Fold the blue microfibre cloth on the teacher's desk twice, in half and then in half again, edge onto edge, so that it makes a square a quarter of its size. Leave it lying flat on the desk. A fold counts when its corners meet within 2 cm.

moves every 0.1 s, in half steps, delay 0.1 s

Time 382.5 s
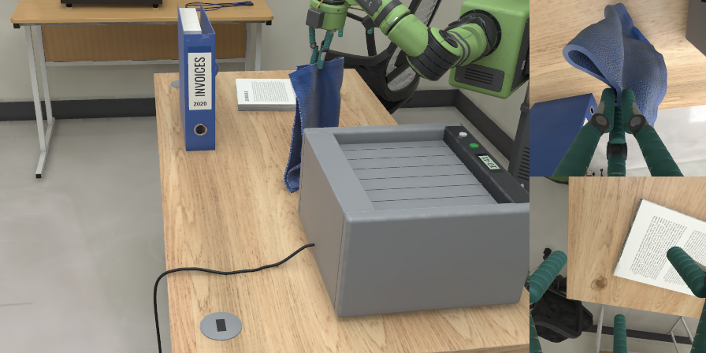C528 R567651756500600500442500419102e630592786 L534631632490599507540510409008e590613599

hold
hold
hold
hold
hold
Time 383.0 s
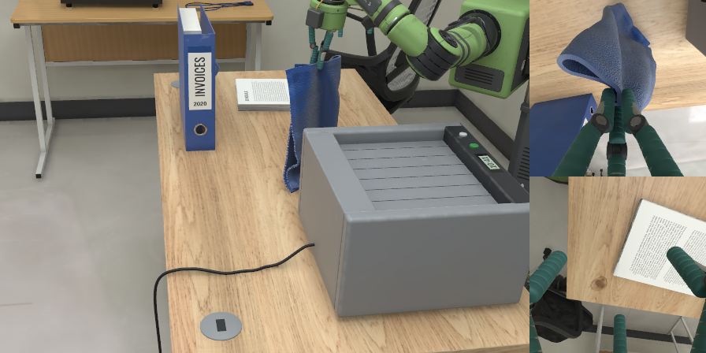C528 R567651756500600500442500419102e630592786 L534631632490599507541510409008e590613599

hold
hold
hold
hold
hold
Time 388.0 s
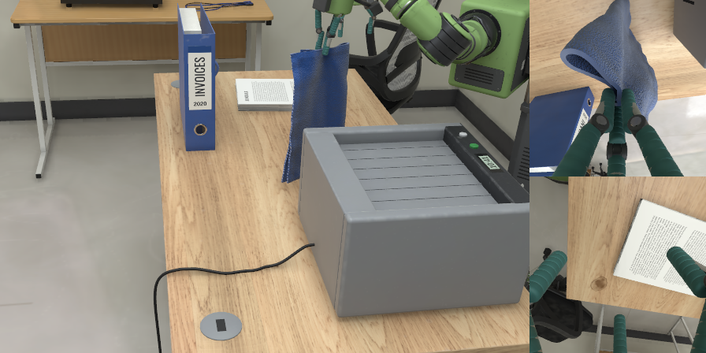C528 R567651756500600500442500419102e630592786 L536621627487599505540510409008e594605598

hold
hold
hold
hold
hold
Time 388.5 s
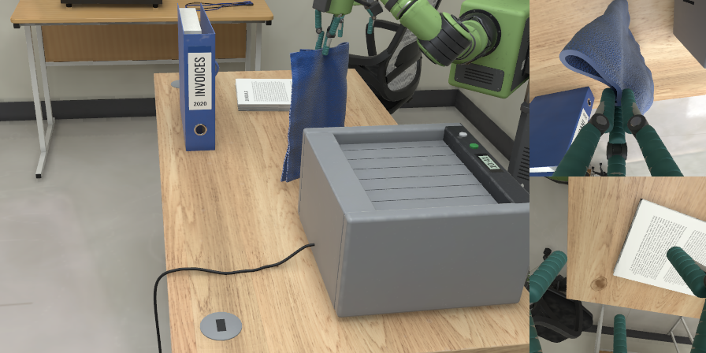C528 R567651756500600500442500419102e630592786 L536621627487599505540510409008e594605598

hold
hold
hold
hold
hold
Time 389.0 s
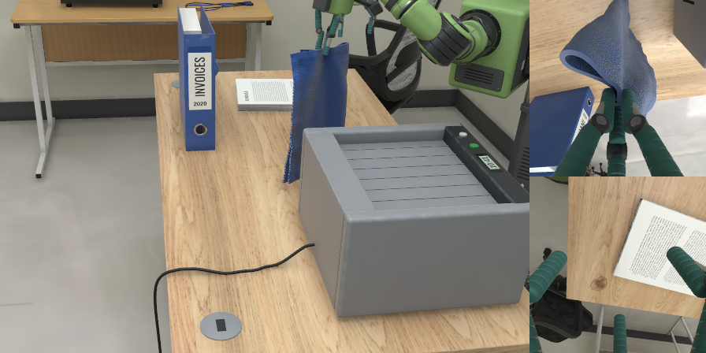C528 R567651756500600500442500419102e630592786 L536621627487599505540510409008e595605598

hold
hold
hold
L502502502500502500500
L508514509501508496500e506494499
L513526518502516489500e508492499
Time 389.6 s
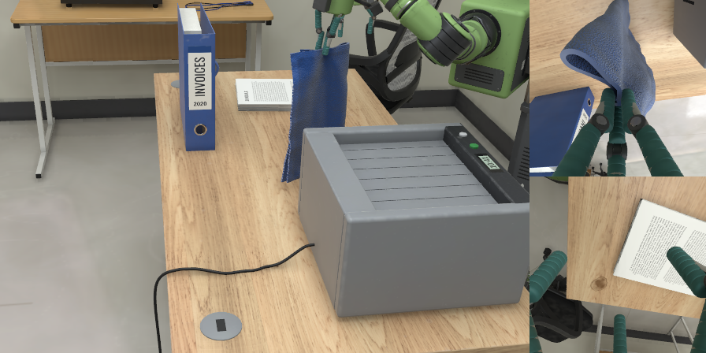C528 R567651756500600500442500419102e630592786 L536621627487599505540510409008e595605598

L512540524502518486500e498502500
L507546529502516486500e486512502
L498552533500510490500
L490556536499506492500
L485560539
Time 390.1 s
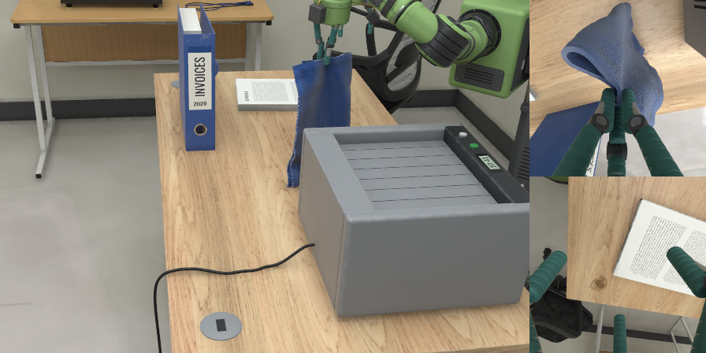C528 R567651756500600500442500419102e630592786 L537630632496600507532508405008e594606598

L482562546497498496500
L479568552498496498500
L476572559498496498500
L475576563496496499500
L473578568495496497500
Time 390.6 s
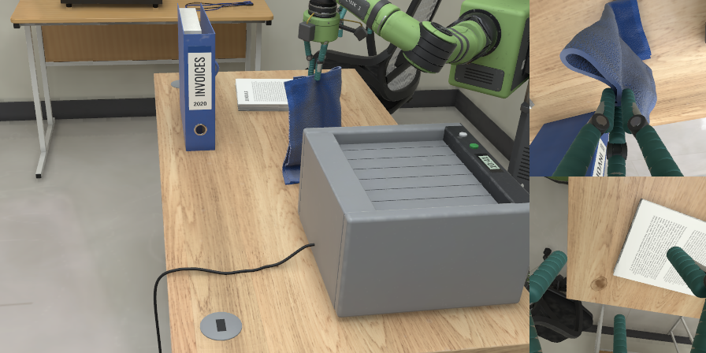C528 R567651756500600500442500419102e630592786 L533643642498600505533505406008e588610600

L470580572496496499500
L468584575496496499500
L467586579496496499500
L467588579496496499500e434596564
L467586581496496499500e443580567
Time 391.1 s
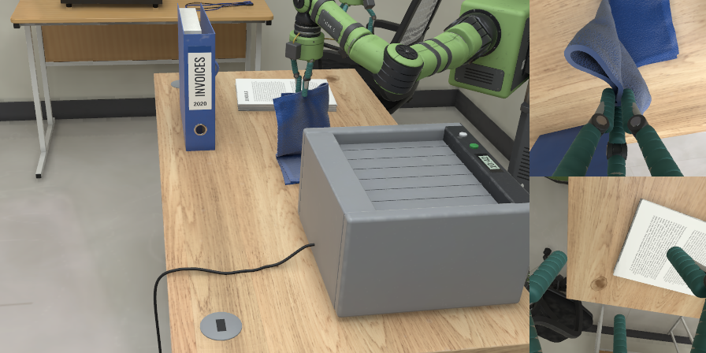C528 R567651756500600500442500419102e630592786 L527660657500600501536502407008e575625608

L466586583496496499500e451558566
L466586583496498499500e453548569
L466586583494498499500e456544573
L466584585494498499500e459544578
L466584585493498497500e462538582
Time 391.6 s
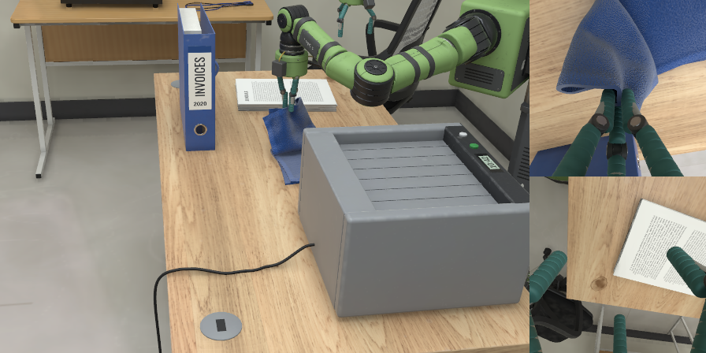C528 R567651756500600500442500419102e630592786 L520677674501600498538498407008e564639622

L466580583494500499500e466534583
L467578579494500499500
L470570572494500499500
L475564563494500499500
L479554554494500499500
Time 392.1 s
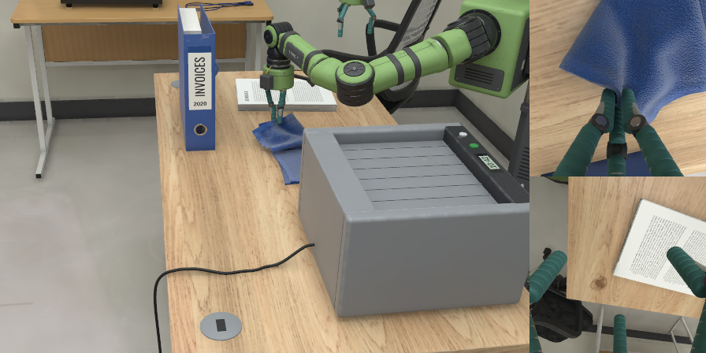C528 R567651756500600500442500419102e630592786 L514693690503600493538492408008e557646639

L483546544496500499500
L489532528
hold
hold
hold
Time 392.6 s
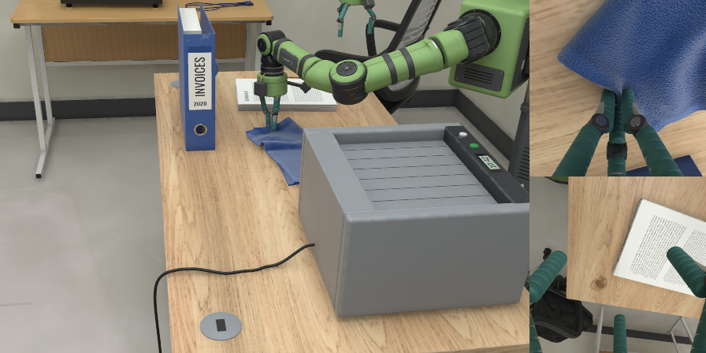C528 R567651756500600500442500419102e630592786 L511701697504599491538490408008e555650650

hold
hold
L500502500
L498504500498500500520
L498504502
L497500507500500500540
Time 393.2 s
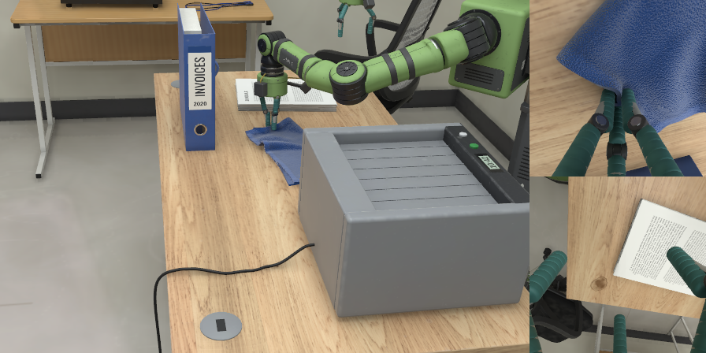C528 R567651756500600500442500419102e630592786 L511701697504599491538490408009e555650650

L497496509500500500538
L496488511500500500517
L497466509
L496444503502502500488
L487436486509508503500
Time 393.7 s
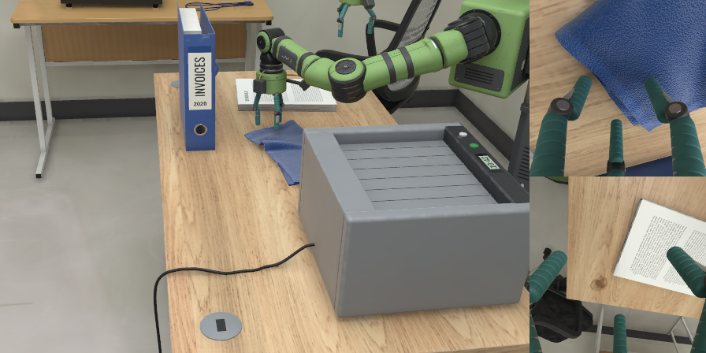C528 R567651756500600500442500419102e630592786 L510698698504599490538489408062e555649652

L472442468515516503479
L460460456515522505500
L451474452515526505487
L445490455509526503500
L444500457504522501500
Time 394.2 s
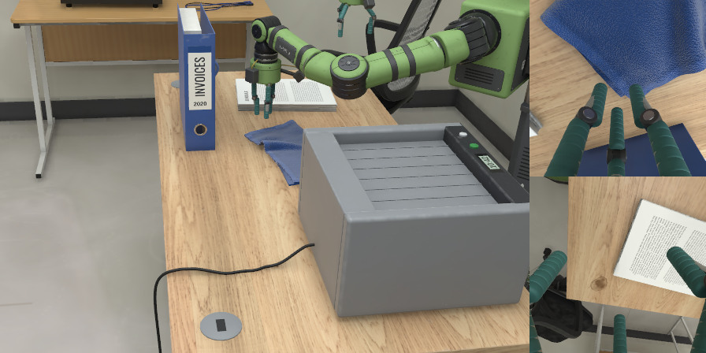C528 R567651756500600500442500419102e630592786 L504689692501600499526499404026e555645647

L458504471500516500500
L477504484
hold
L498500498500500502500
L500500500
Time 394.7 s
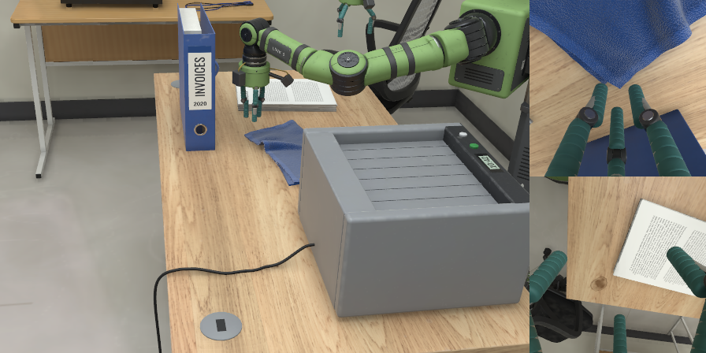C528 R567651756500600500442500419102e630592786 L497689687501600500518500402026e554643648

hold
hold
L498518500503484495497
L496534499508472490500
L496552499512472488500
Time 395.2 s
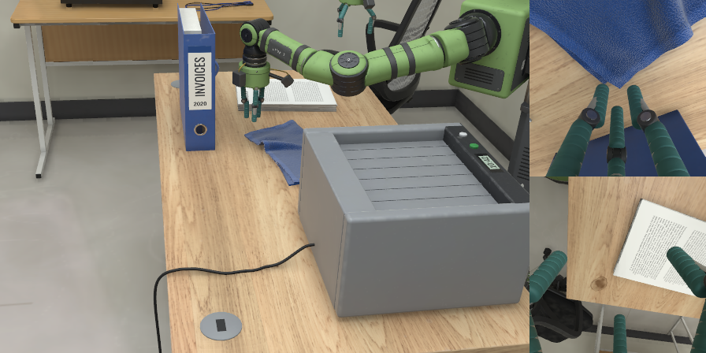C528 R567651756500600500442500419102e630592786 L497690687501600501521500402023e554643647

L498558498512482488500
L500554500509494492500
L500546500
L500534500
L500526500
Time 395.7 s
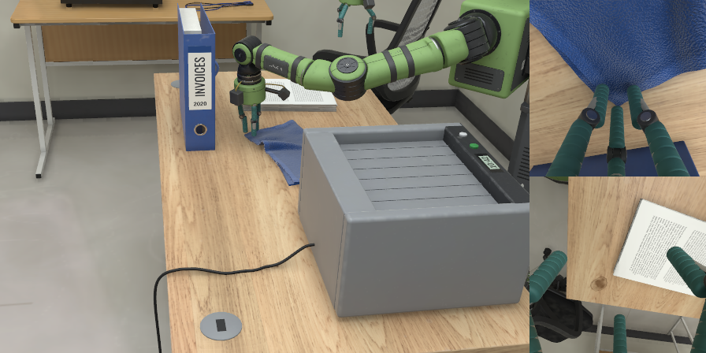C528 R567651756500600500442500419102e630592786 L497701687507599507531505405023e554647650

L502514500
L502506500500500500490
L504502499500500500490
L506504499500500500490
L506502499500500500495
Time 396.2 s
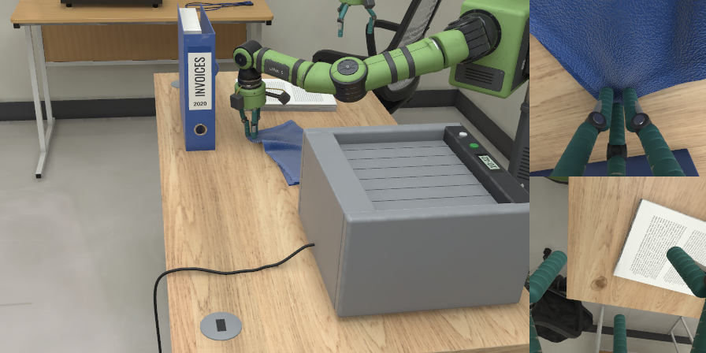C528 R567651756500600500442500419102e630592786 L497703687507599508531505405012e555648650

L506502499500500500494
hold
hold
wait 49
L500500500
L504482499
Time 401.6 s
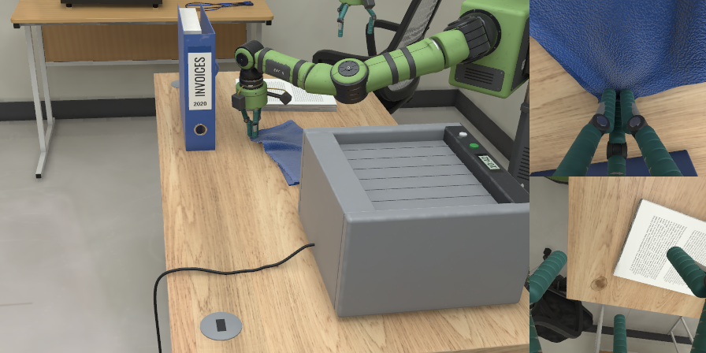C528 R567651756500600500442500419102e630592786 L498703687507599508531505405007e555648648

L509462503
L517440505498500500500e499478480
L528430507496500501500e500474476
L538426510492500503500
L546426510492500503500
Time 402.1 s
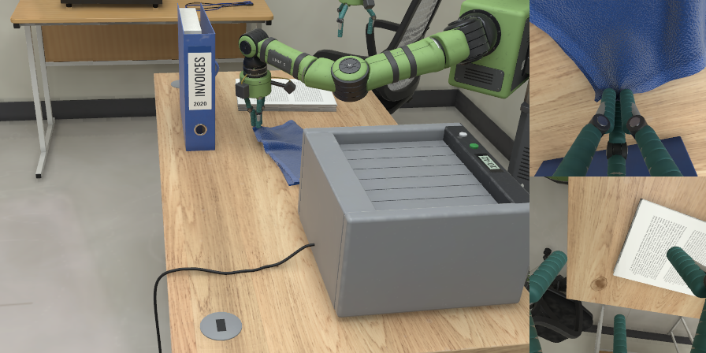C528 R567651756500600500442500419102e630592786 L501694688506600506531504405007e555646646

L555430513493500505500
L564436515493500505500e505480469
L568446517493500507500e506478466
L568456518493500507500e505470469
L549470514
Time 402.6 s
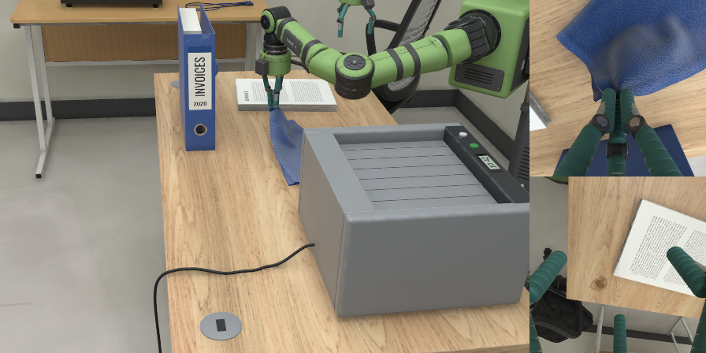C528 R567651756500600500442500419102e630592786 L511681690502600502531501405007e556642639

hold
L509496503
L502500500
hold
hold
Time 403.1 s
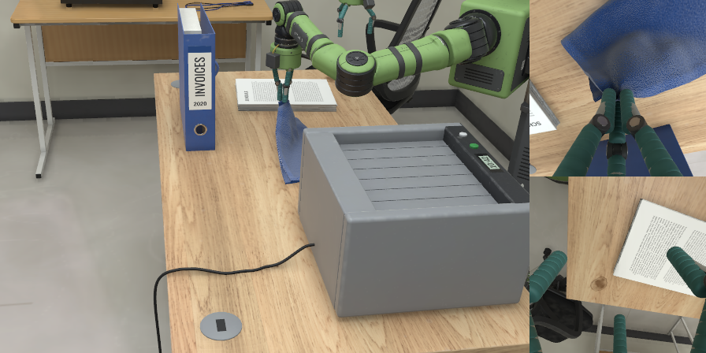C528 R567651756500600500442500419102e630592786 L518678692500600500531500405007e556639637

hold
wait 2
L472516503500504500500
L446534505500506500500
L424550507500510500500
L420560506500512500500
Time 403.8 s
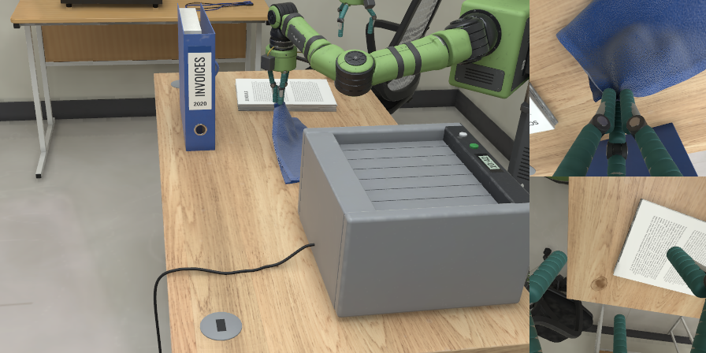C528 R567651756500600500442500419102e630592786 L513680692500600500529500404007e556639638

L424564505500514500500
L432566504500514502500
L445568501500512502500
L458566501
L476562502
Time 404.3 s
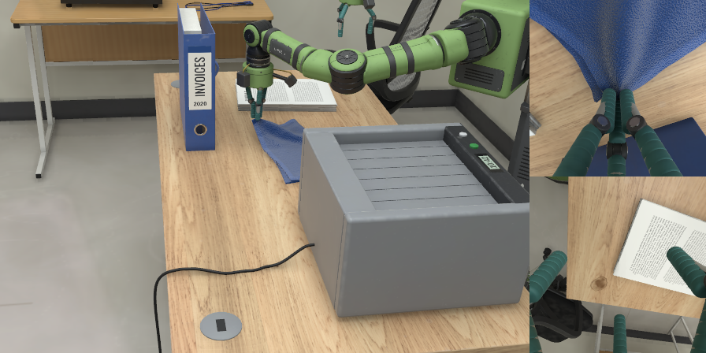C528 R567651756500600500442500419102e630592786 L499693693501600500521500402006e553642649

L488554502500502502500
L498536502
L500518500500502502522
L500500500
L500484500500502500521
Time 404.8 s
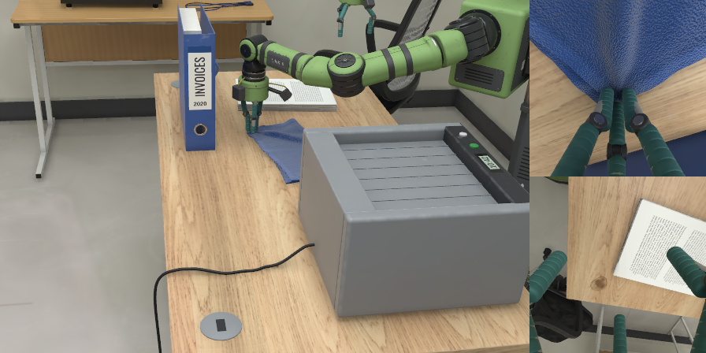C528 R567651756500600500442500419102e630592786 L497702693500600500520500402020e554646652

L500464500500512500500
L500446502500528500500
L499438504500550500500
L499442506500566500500
L499460506500554500500
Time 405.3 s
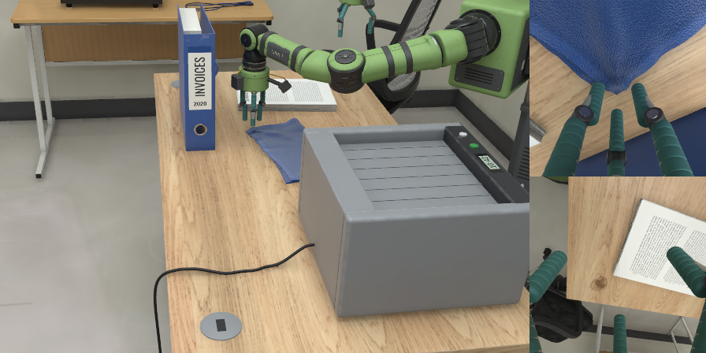C528 R567651756500600500442500419102e630592786 L497693694500600500503500400033e553643652

hold
hold
hold
hold
L492514489503502491500
L484530478503502485500
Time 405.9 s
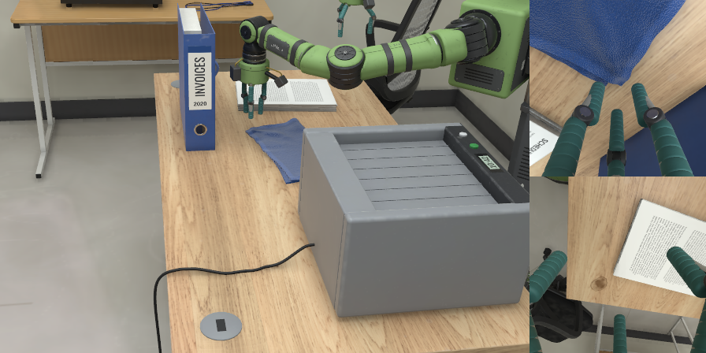C528 R567651756500600500442500419102e630592786 L497690694500600500484500401033e552641652

L482546477507500481500
L485554484507500483500
L493552495
L498546498
L500538500500500498500
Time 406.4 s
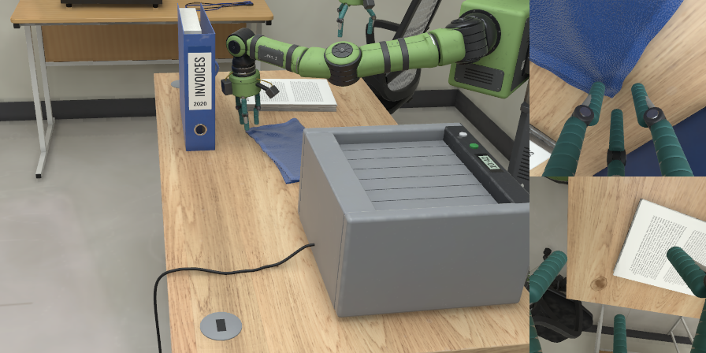C528 R567651756500600500442500419102e630592786 L494698691511599504483506402033e552641660

L502532498
L504522501
L509512505500500500489
L513504504
L515502505500500500478
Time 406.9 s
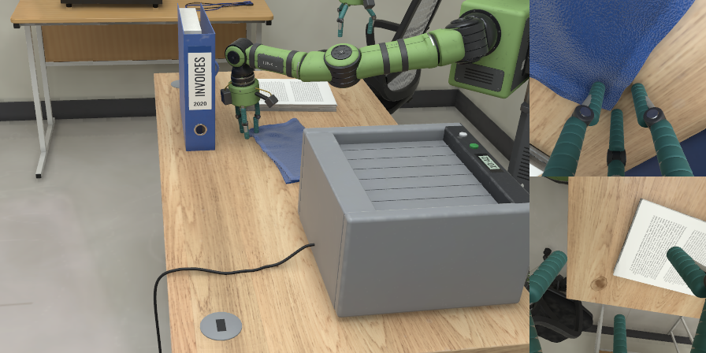C528 R567651756500600500442500419102e630592786 L495703691512599504483506402033e552643661

L513502504
L511502504500500500495
L511502502500500500495
hold
hold
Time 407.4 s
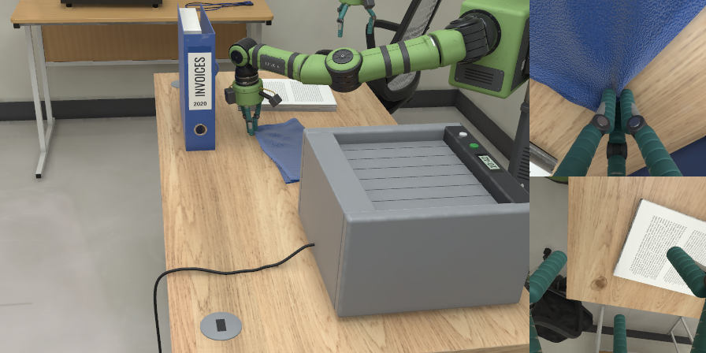C528 R567651756500600500442500419102e630592786 L497703692512599504483506402006e553645658

hold
hold
L500502500
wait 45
L500500500
L500490500
L502474502
L511452502499500504500e499480470
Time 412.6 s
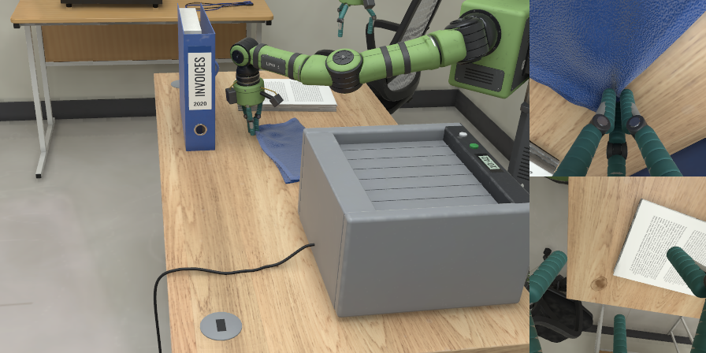C528 R567651756500600500442500419102e630592786 L498703692512599504483506402006e553645657

L517438503497500507500
L516450501497500507500
L510470500
L504490499
hold
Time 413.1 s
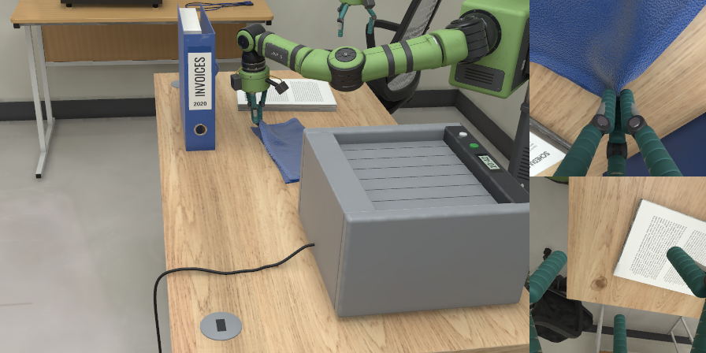C528 R567651756500600500442500419102e630592786 L500694693508600503483504402006e553642651

hold
hold
L524480498
L546462494498500502500
L567444490
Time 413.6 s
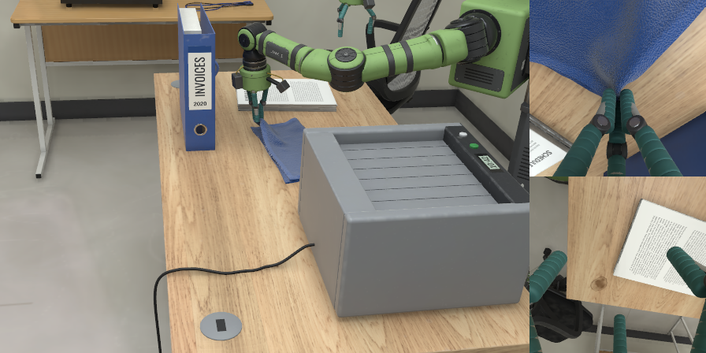C528 R567651756500600500442500419102e630592786 L501693693508600503483504402006e553642651

L577442488499500504500
L583448487499500504500
L583458487499500504500
L572472491497500505500
L550486497497500505500
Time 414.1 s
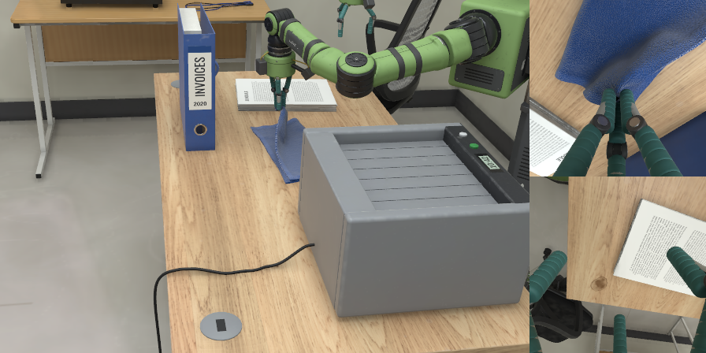C528 R567651756500600500442500419102e630592786 L517682690504600502483503402006e557640637

L514508510497500505500
L481528520497500505500
L455542524499500504500
L443548520
L438548515
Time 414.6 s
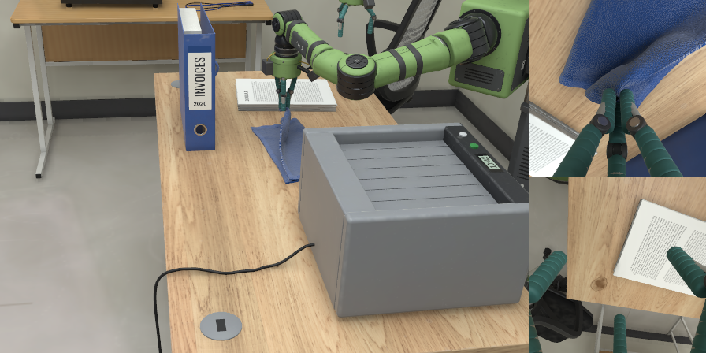C528 R567651756500600500442500419102e630592786 L517685693501600500483500402006e557641636

L439548509
L442550506500500500500
L447550501500500498500
L458550501501500496500
L469546499
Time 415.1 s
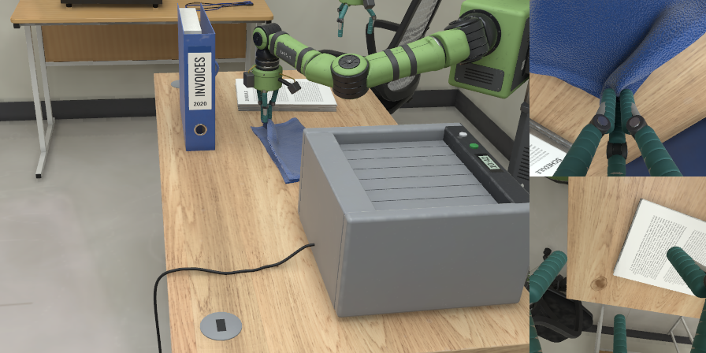C528 R567651756500600500442500419102e630592786 L506694694501600500483500402006e555644645

L484532501502500498500
L492518499
hold
hold
hold
L520474497
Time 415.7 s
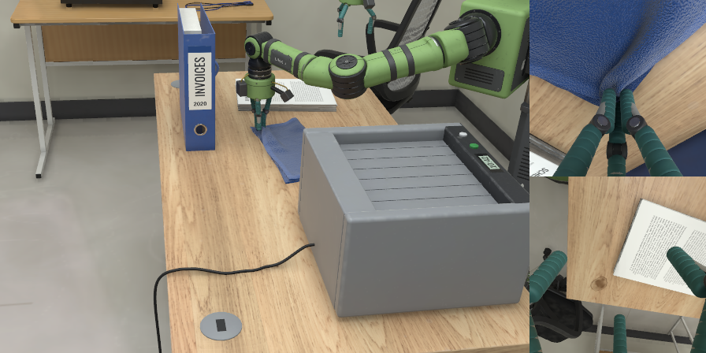C528 R567651756500600500442500419102e630592786 L502700694504600501483502402006e554646649

L539446493
L557424488
L569420486e512472439
L578432484498500502500e515472436
L587446485498500502500
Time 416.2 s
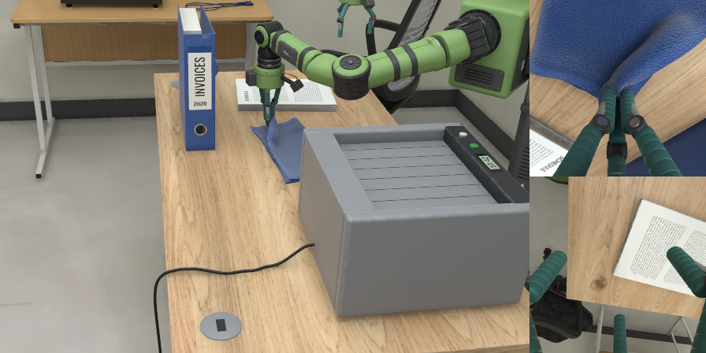C528 R567651756500600500442500419102e630592786 L510691693503600501483502402006e555643642

L595462483498500502500
L598478483498500502500
L599500485
L593522486
L579538488
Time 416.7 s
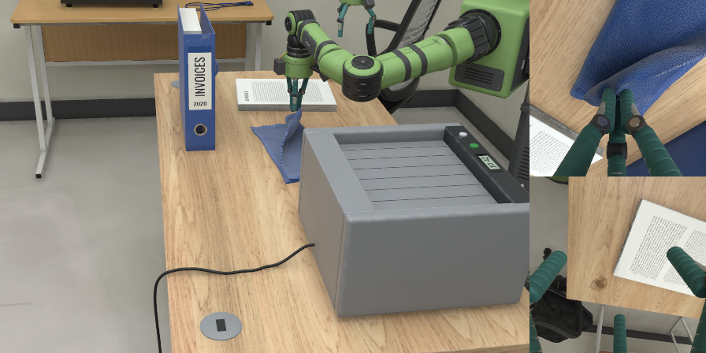C528 R567651756500600500442500419102e630592786 L528683690500600500483500402006e560639629

L557544492
L518544497
L478540504
L443534510
L422526516
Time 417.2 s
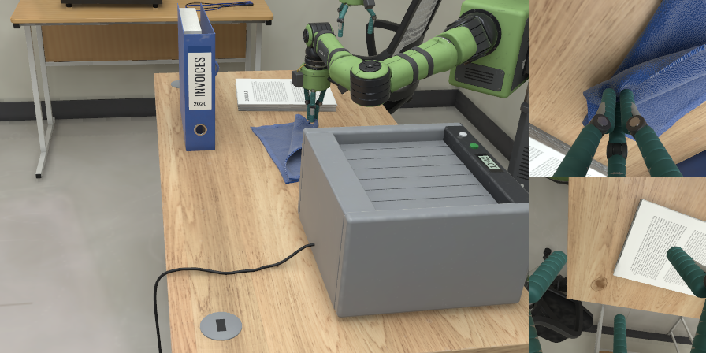C528 R567651756500600500442500419102e630592786 L538690688500600500483500402006e563640624

L410516518
L403510517
L403508517
L402510517
L407514516500500500500
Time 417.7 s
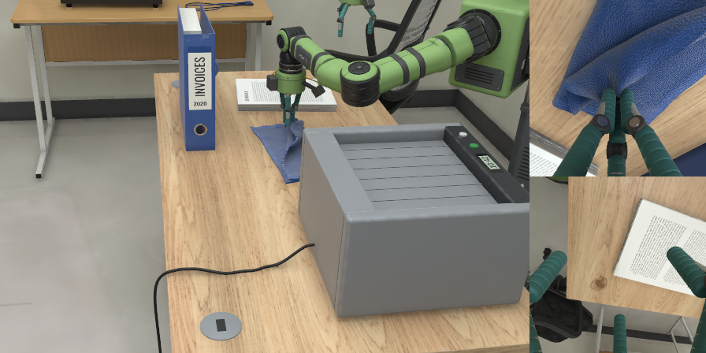C528 R567651756500600500442500419102e630592786 L520695692501600500483500402006e559644634

L417518513502500498500
L435524509
L450526507502500498500
L470520503
hold
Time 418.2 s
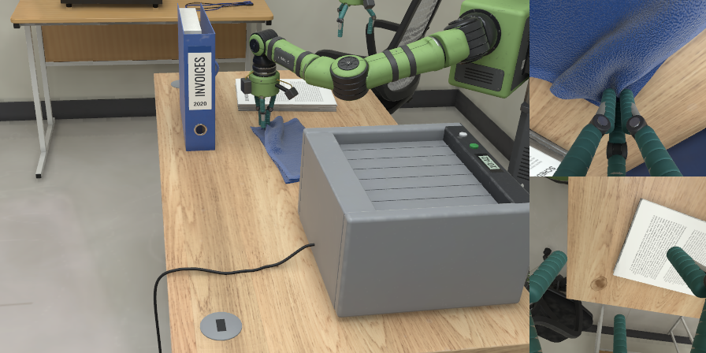C528 R567651756500600500442500419102e630592786 L504699694503600501483501402006e555646647

L494504501
hold
hold
hold
L500504500
L500506500500500500510
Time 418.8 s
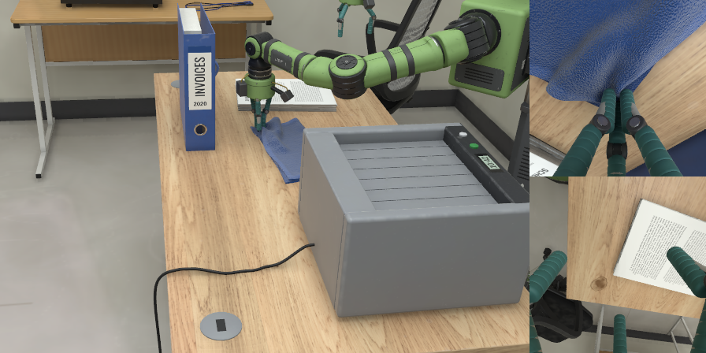C528 R567651756500600500442500419102e630592786 L502700694503600501483501402006e554646649

hold
L500498500500500500522
L500486500
L502472502500496500516
L507456507498486502500
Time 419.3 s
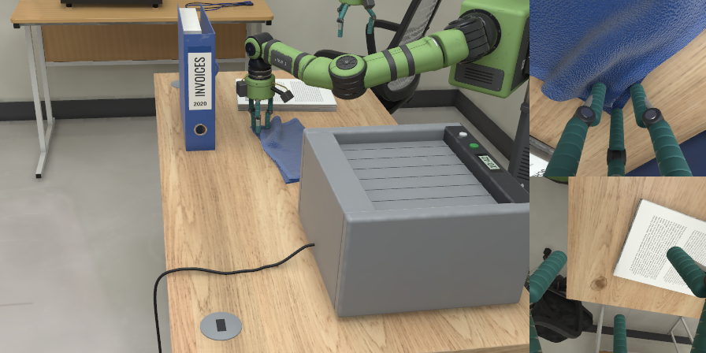C528 R567651756500600500442500419102e630592786 L502700694503600501483501402033e554646649

L515448516495470505515
L523450526489456504500e494480509
L529460536484442503516
L532474541482434499500
L532482541482432499500
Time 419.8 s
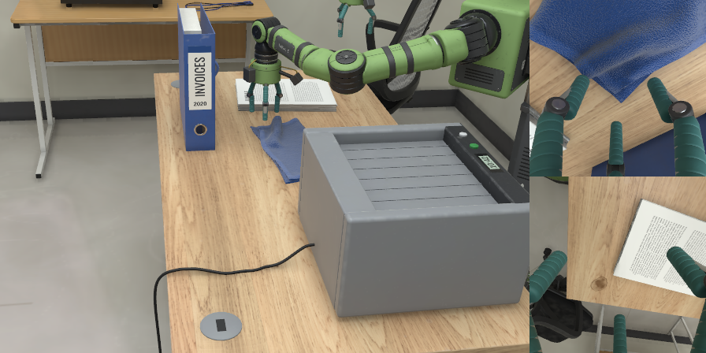C528 R567651756500600500442500419102e630592786 L506691699501600496508495400070e553643650

L524490530486450498500
hold
hold
hold
hold
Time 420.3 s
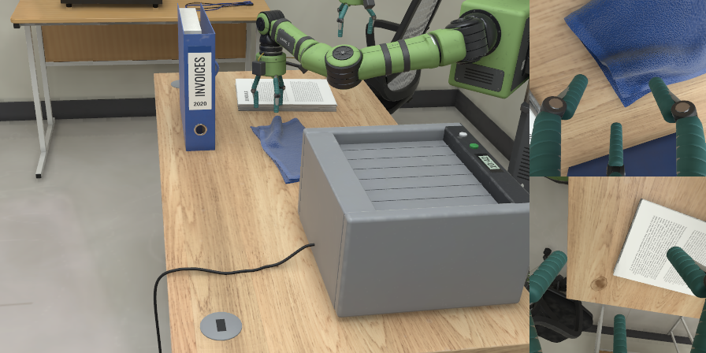C528 R567651756500600500442500419102e630592786 L510689703504599488534488407070e552643657

L486518490511500502469
L474534480519500507460
L469548471521500506460
L473550474517500507476
L483536485
